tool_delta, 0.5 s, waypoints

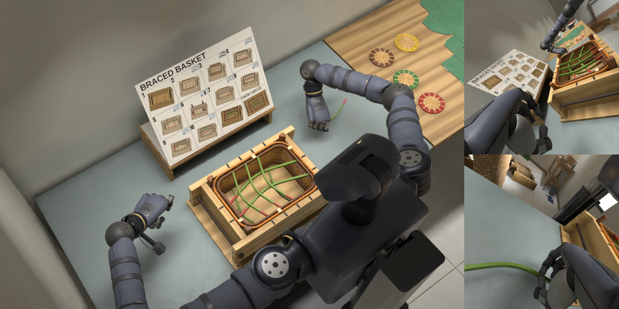R 308 1611 1088, 0 100 0, 31 0 -95, 0, tips 17 37 106, 19 53 108, 7 44 63, -10 42 57, -21 38 54. L -194 1447 671, 15 95 27, -47 31 -83, 8, tips 18 -30 107, 18 -63 108, 6 -43 74, -10 -41 66, -21 -39 59. Base. Camera 2410, 0 86 52, 100 0 0

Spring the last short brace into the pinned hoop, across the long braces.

R484508440499499523501t503517489i504483488m500500500r500500500l501500500 L500500500500500500501t500500500i500500500m500499500r500500500l500501499 B500500500
